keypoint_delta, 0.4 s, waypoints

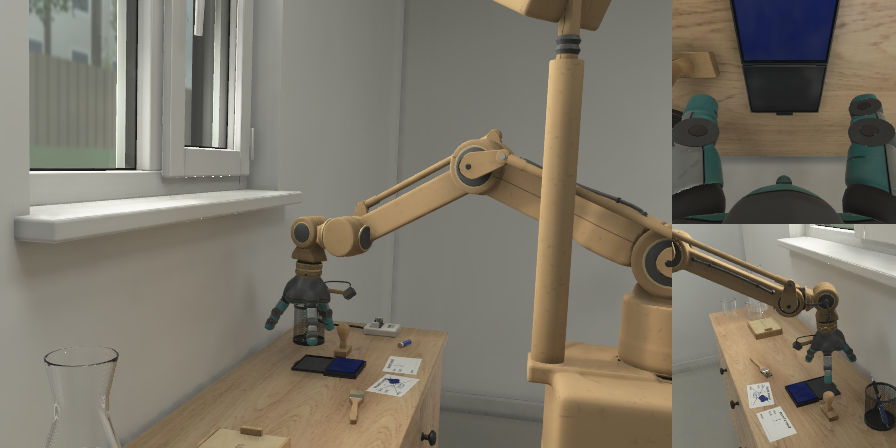R -58 376 1523, -5 100 1, -70 -3 -71, 133, tips 0 -80 120, 70 40 120, -70 40 120. Camera 463, 0 9 100, 100 -4 0

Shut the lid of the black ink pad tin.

R471549505497502502497500502
